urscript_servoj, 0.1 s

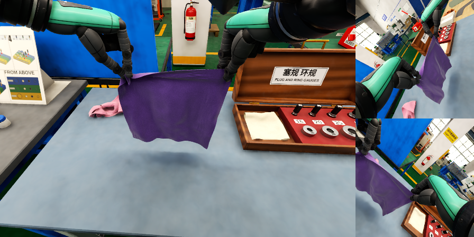R joints 147 52 -107 133 78 -66 73, 436 -69 293, 24 6 -97, 94 25 25, 0, tips 15 43 125, 24 51 126, 5 49 126, -10 43 56, -22 42 51. L joints 104 74 -67 127 101 -60 10, 438 135 293, 17 -19 -97, -65 72 -26, 0, tips 14 -40 125, 25 -47 125, 2 -47 125, -10 -43 56, -22 -42 51. Torso joints 229. Base. Head 4 36. Camera 149 6 443, 72 6 -70, 7 -100 -1
servoj([2.5735, 0.9074, -1.8739, 2.3235, 1.3639, -1.1520, 1.2727]) # right
rq_move(255) # right
set_thumb([0.015, 0.043, 0.125]) # right
set_index([0.024, 0.051, 0.126]) # right
set_middle([0.005, 0.049, 0.126]) # right
set_ring([-0.010, 0.043, 0.056]) # right
set_little([-0.022, 0.042, 0.051]) # right
servoj([1.8082, 1.2887, -1.1751, 2.2094, 1.7577, -1.0393, 0.1659]) # left
rq_move(255) # left
set_thumb([0.014, -0.040, 0.125]) # left
set_index([0.025, -0.047, 0.125]) # left
set_middle([0.002, -0.047, 0.125]) # left
set_ring([-0.010, -0.043, 0.056]) # left
set_little([-0.022, -0.042, 0.051]) # left
set_torso([0.229])
set_base([0.000, 0.000, 0.0000])
set_head([0.0707, 0.6275])

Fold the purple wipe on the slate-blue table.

servoj([2.5735, 0.9087, -1.8740, 2.3239, 1.3640, -1.1520, 1.2711]) # right
set_thumb([0.017, 0.065, 0.117]) # right
set_index([0.021, 0.040, 0.122]) # right
set_middle([0.005, 0.039, 0.120]) # right
servoj([1.8085, 1.2888, -1.1748, 2.2091, 1.7578, -1.0403, 0.1653]) # left
set_thumb([0.017, -0.061, 0.117]) # left
set_index([0.020, -0.039, 0.121]) # left
set_middle([0.005, -0.038, 0.120]) # left
set_little([-0.021, -0.041, 0.051]) # left
set_base([0.000, 0.000, -0.0004])
